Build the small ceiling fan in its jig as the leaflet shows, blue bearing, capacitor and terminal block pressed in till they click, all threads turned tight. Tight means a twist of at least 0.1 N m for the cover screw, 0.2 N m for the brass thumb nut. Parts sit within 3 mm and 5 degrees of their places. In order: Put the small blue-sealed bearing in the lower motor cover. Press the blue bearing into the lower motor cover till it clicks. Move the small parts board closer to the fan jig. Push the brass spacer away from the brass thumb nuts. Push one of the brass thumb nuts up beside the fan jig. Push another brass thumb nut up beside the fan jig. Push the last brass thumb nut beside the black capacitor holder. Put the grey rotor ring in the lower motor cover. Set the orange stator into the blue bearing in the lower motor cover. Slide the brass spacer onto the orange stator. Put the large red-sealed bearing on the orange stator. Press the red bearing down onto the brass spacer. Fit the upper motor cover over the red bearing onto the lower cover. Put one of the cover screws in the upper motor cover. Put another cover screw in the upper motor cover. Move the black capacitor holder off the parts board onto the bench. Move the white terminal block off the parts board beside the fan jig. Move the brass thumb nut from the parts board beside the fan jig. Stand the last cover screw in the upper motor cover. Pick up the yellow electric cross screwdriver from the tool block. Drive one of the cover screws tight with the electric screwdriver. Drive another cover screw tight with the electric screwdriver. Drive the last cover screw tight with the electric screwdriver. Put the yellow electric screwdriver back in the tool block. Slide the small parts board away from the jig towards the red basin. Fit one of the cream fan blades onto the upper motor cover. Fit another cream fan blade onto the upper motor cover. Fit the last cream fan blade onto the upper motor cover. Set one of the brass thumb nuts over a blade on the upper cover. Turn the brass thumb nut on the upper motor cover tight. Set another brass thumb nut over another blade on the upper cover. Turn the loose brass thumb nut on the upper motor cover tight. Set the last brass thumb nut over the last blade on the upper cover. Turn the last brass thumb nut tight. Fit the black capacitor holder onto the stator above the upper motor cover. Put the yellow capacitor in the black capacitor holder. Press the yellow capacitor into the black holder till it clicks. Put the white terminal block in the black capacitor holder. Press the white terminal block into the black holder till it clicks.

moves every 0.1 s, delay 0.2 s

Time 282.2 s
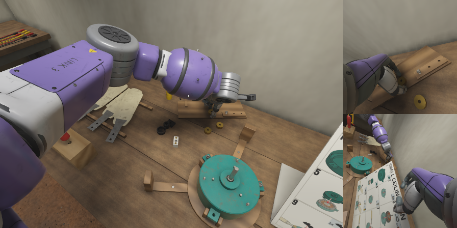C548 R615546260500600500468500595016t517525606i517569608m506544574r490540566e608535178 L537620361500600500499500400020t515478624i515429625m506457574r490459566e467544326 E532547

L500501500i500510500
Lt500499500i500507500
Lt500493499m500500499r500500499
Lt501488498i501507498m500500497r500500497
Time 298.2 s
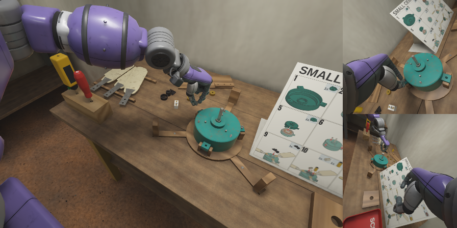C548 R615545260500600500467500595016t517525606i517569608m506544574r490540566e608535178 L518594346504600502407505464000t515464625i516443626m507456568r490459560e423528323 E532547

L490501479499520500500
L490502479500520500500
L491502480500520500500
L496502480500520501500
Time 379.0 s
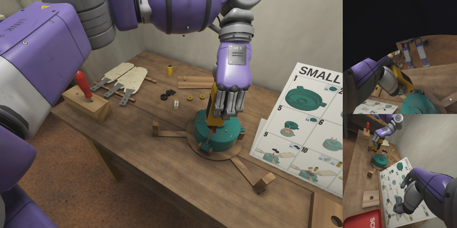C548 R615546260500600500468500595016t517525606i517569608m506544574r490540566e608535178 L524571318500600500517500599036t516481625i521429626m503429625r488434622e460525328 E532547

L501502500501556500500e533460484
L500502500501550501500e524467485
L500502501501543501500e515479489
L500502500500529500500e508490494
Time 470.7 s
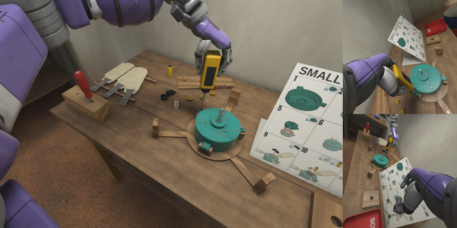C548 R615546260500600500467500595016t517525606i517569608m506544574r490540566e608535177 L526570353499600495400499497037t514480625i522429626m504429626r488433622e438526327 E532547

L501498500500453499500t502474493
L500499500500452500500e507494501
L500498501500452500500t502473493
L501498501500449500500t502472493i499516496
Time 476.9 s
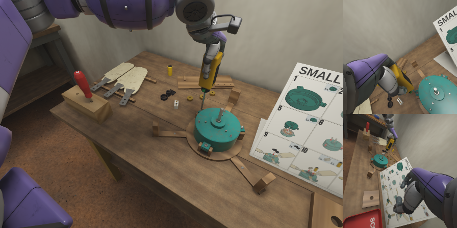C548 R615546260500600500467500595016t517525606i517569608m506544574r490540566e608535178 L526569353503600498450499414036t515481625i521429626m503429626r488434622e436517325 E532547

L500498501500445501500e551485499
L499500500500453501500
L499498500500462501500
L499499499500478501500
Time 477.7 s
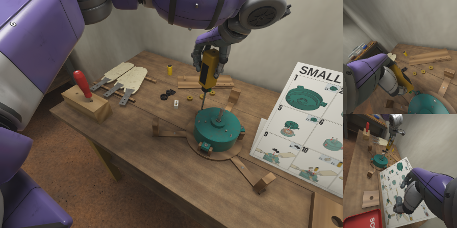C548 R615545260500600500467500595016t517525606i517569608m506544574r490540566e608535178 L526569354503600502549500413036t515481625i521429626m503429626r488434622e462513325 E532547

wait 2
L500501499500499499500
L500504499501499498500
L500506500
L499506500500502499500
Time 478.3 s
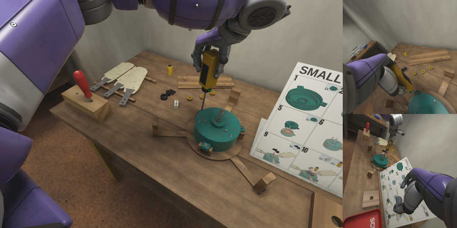C548 R615545260500600500467500595016t517525606i517569608m506544574r490540566e608535178 L526570354503600502549500413036t515481625i521429626m503429626r488434622e462513325 E532547

L500504500500512500500e488500501
L500503500500525500500t501473493m501508497r500501500e477497501
L500503500500539500500
L500503500499547500500
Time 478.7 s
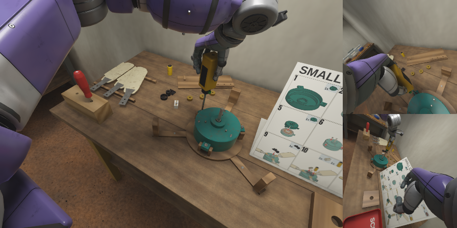C548 R615545260500600500467500595016t517525606i517569608m506544574r490540566e608535178 L526571354505600502539500408036t515481625i521429626m503429625r488434621e460514326 E532547

L500503499499551500500t502471492i500516496m500509498r500502500e456509499
L500503499500552500500t502470491i500517495
L500503498500553500500m500509497r500503499e462510495
L500503499500553500500t502471492
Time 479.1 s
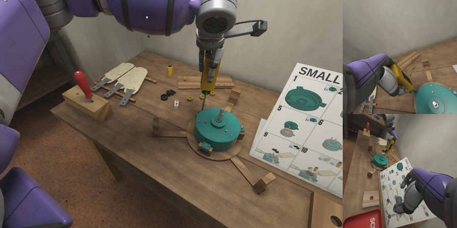C548 R615546260500600500468500595016t517525606i517569608m506544574r490540566e608535178 L527572354505600498474500403036t515480625i521429626m504429625r488433622e445516326 E532547

L499503499499550499500
L499503500499547499500t502469491i499518495
L500503500500545500500r501502500
L500502500500545500500t502470491
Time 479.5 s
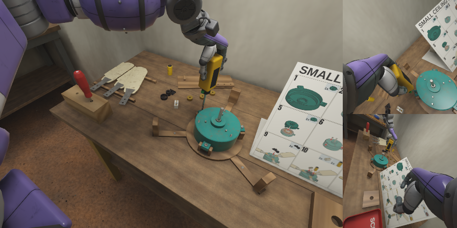C548 R615545260500600500468500595016t517525606i517569608m506544574r490540566e608535178 L526571353503600496416500445036t515480625i521429625m504429625r488434621e432520325 E532547

L500502499499546500500t501470491
L500503499499549499500
L500503499499552499500
L500502499500553500500
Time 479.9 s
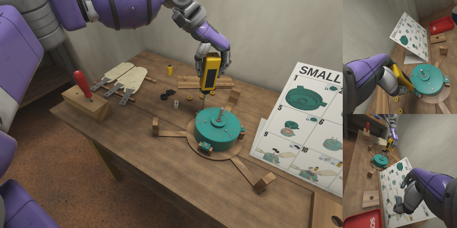C548 R615545260500600500468500595016t517525606i517569608m506544574r490540566e608535178 L526571353499600495400500507036t516480625i521429625m504429625r488434622e436526326 E532547

L500502498500549500500
L499502498499542500500t497469491i500520495m501509498r500502500e552497499
L499502498499532501500
L499502499500520501500t493470491
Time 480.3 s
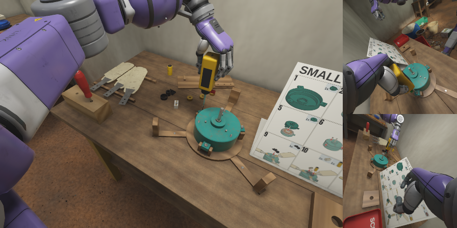C548 R615545260500600500468500595016t517525606i517569608m506544574r490540566e608535178 L526572353498600497428501569036t520480624i520428626m503430625r488436621e454530328 E532547

L500502499500511500500t491472492i500519495m501507498
Lt489474492i501518495r500499500
L499502499500503501500t488475493m501506498
Lt487475493
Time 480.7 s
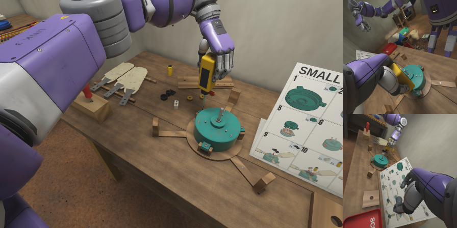C548 R615546260500600500467500595016t517525606i517569608m506544574r490540566e608535178 L526572353497600497446501584035t522479625i520428626m504431625r488437622e466529327 E532547

hold
L500502499500499500500t487474492i500519495
L500501500500490500500
L500499500500485500500t488471491i500519495m501507498r500501500
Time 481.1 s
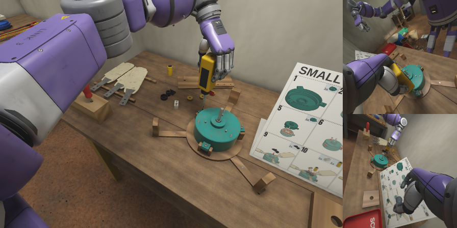C548 R615546260500600500467500595016t517525606i517569608m506544574r490540566e608535178 L526572353497600497447500584036t520480625i521428626m504431625r488436621e466529327 E532547

L500496499499489500500t490470490m501508497
L501493499499493500500i500519495m501510497r501504499
L501492500500485500500t495471491e482493501
L501491500501473500500i500518495m500510497e468492501
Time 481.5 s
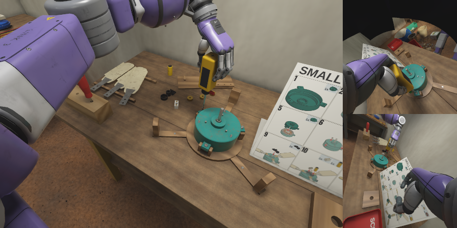C548 R615546260500600500468500595016t517525606i517569608m506544574r490540566e608535177 L526572353497600496433501574036t514480624i521429626m504429626r487433622e460530328 E532547

L500491499500460500500t498472492i500516496m500509497e453493497
L500498499500452500500t503474494i499512497r501506498e451495495
L500499501500448500500t504475494i499511497
L500500501500449499500t505476495i499510497m499508497r501505498e465485492
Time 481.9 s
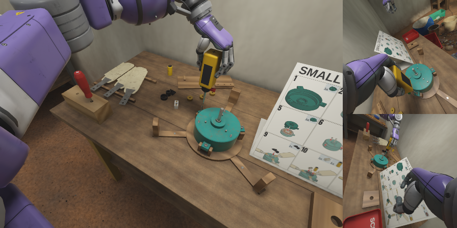C548 R615546260500600500468500595016t517525606i517569608m506544574r490540566e608535178 L526570353498600496408500538036t507481624i522431625m505429626r488432623e448528328 E532547

L501498500500450499500t505476495m499508498
L501499500500454499500t505475494i499511497r500504499
L501499501500454499500t505471493i499513497
L500498501500454499500t504469492i499514496m500509497
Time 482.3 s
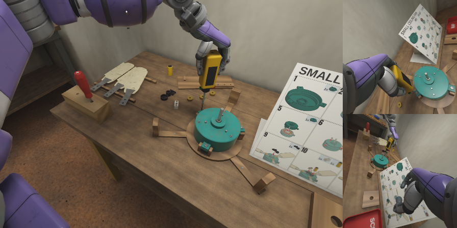C548 R615546260500600500467500595016t517525606i517569608m506544574r490540566e608535178 L526570353501600495405500468037t511482624i522431625m504429625r488432622e433522325 E532547

L500499500500453500500t504468491i499516496e516485501
L500499501500450500500t504470492
L500498502500448500500t504471492i500516496
L500498502500448500500t504472492e542488503
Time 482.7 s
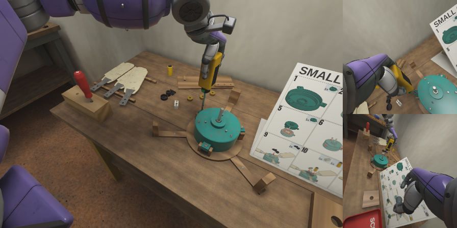C548 R615546260500600500467500595016t517525606i517569608m506544574r490540566e608535178 L526570353504600497446500416036t512481624i521430626m504429626r488433622e434517325 E532547

L500499501500446500500
L499499500500446501500t503473493i499515496m501508497e551492499
L499500499499453501500t502474494
L499499499499460501500i499514496
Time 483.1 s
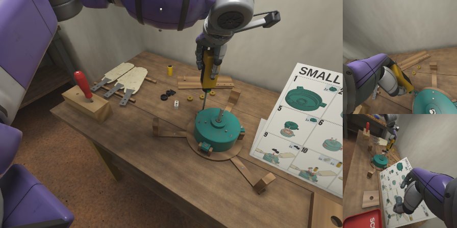C548 R615546260500600500468500595016t517525606i517569608m506544574r490540566e608535178 L527570354506600501517500402036t514481625i522430626m504429626r488433622e450512326 E532547

L499499499499473501500t503475494m500508498
L499500499500489501500
L500499500
Lt502473493
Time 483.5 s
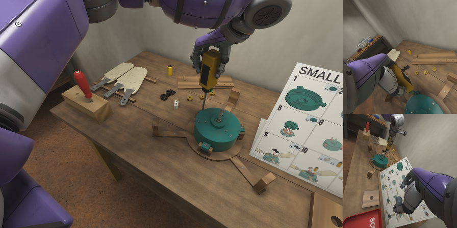C548 R615546260500600500468500595016t517525606i517569608m506544574r490540566e608535178 L526570354505600503562499421037t515481625i521430626m504429625r488433622e465512324 E532547

hold
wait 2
L499501499
L499504500
L499506500
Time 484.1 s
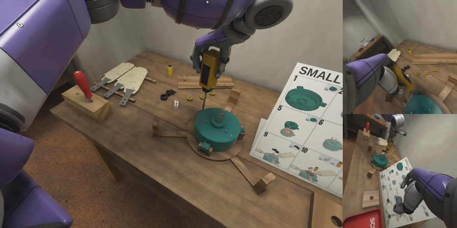C548 R615546260500600500467500595016t517525606i517569608m506544574r490540566e608535178 L526570354504600503562500421037t515481625i521429626m504429626r488434622e466513324 E532547

L500506500499501500500
L500504500500510500500e493499501
L500503500500520500500e484495501
L500503500500532501500t502471492i499516496
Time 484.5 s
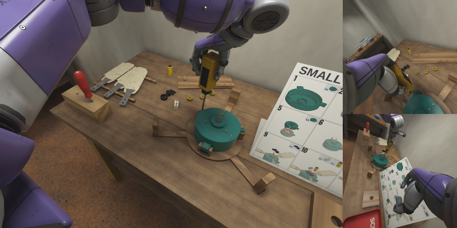C548 R615546260500600500468500595016t517525606i517569608m506544574r490540566e608535178 L526572354504600502560499420037t515481625i521429626m504429626r488434622e465514325 E532547

L500503500499538500500
L500503500500536500500t502470491i500517495m500509497
L500503500500529500500
L500503499500520500500t501471492
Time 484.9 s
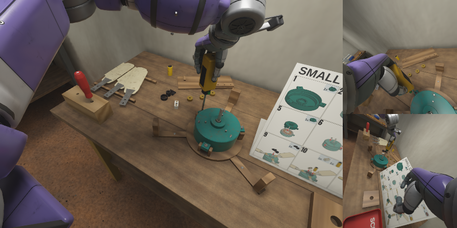C548 R615546260500600500467500595016t517525606i517569608m506544574r490540566e608535178 L526572354505600501520500402036t516480625i521429626m504429625r488434622e456513326 E532547

L500503499500512500500i499518495e490499499
Lt501470491r500503499
L499503500499502500500
hold
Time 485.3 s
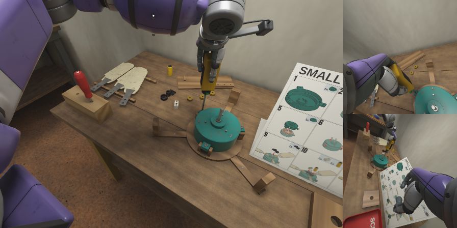C548 R615546260500600500467500595016t517525606i517569608m506544574r490540566e608535178 L527572354505600500495500400036t516480625i521429626m504429625r488434622e448513326 E532547

Lt501471492r501502500
L500503500500501501500
L500503500500508501500
L500503500500517500500
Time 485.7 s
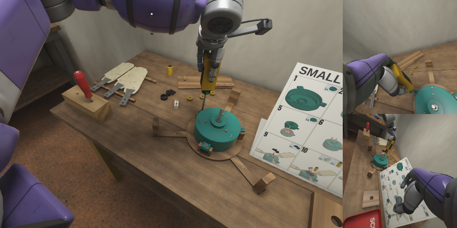C548 R615546260500600500468500595016t517525606i517569608m506544574r490540566e608535178 L526572354505600500494500400036t516480625i521429625m504430625r488434622e447513326 E532547

L499503500500526500500t500472493i499517496m500508498
L499503500500532500500
L499503500499529500500
L500503500499525500500e485505498
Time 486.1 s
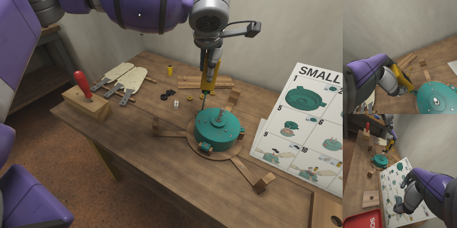C548 R615546260500600500467500595016t517525606i517569608m506544574r490540566e608535178 L527572354504600499467500406036t516480625i521429626m504429625r488434622e442514326 E532547

L500503500500517500500t500474493i500515496
L500503500500511500500t500475493m500507498
L499503500t500476494i500514496
Lt500474493i500515496r500503499
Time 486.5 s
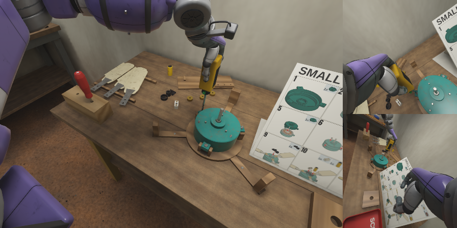C548 R615546260500600500467500595016t517525606i517569608m506544574r490540566e608535178 L527572354504600497440500420036t515481625i521429626m504429626r488434622e435517325 E532547

Lt501470492i499516496m500508498
Lt501469491i499517495m500509497
L499502500500502500500i499518495
L499502500500509500500t501470491m501509497
L500502499500517500500
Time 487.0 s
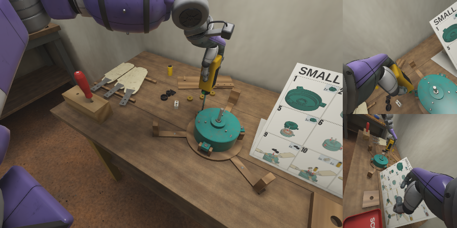C548 R615546260500600500468500595016t517525606i517569608m506544574r490540566e608535178 L527572354504600497438500422036t515480625i521429625m503429625r488434622e435517325 E532547

L500503499500526500500
L500503500500531500500
L499502500500530500500e498506500
L500502499500525500500t495470491i500520495
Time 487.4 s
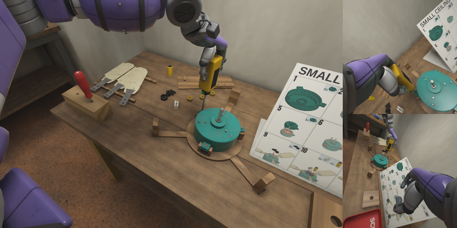C548 R615546260500600500467500595016t517525606i517569608m506544574r490540566e608535178 L526572354503600496419500442036t518480625i520428626m504430625r488435621e432519325 E532547

L500502498500518500500t490470491i501521494
L500502498499511500500t488470491
L500502499499507501500t487471491
L500502499500504501500t486472491i502520495m501506498
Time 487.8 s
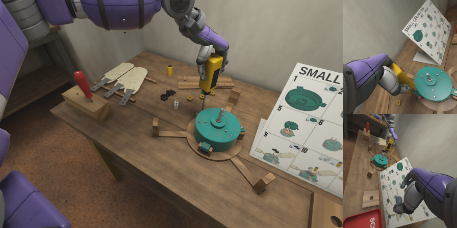C548 R615546260500600500468500595016t517525606i517569608m506544574r490540566e608535178 L526572354502600496405501468035t524479624i519427626m504432625r488437621e432521325 E532547

Lt485472491i502519495
Lt484472491
L500502499499503500500
L500502499499510500500
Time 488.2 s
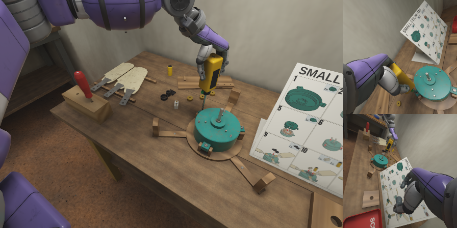C548 R615546260500600500467500595016t517525606i517569608m506544574r490540566e608535178 L526572354502600496405501470035t523479624i520427626m504431625r488436621e432522325 E532547

L500502499500519501500t484472491i501521495
L500502499500524501500
L500502499500525500500
L500502499500520500500
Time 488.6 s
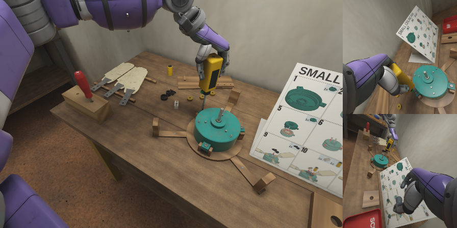C548 R615546260500600500467500595016t517525606i517569608m506544574r490540566e608535178 L526572354501600496401500485035t522479624i520427626m504431625r488436621e433523326 E532547

L500502499500514500500i501520495
hold
Lt484473491i502519495
Li502520495
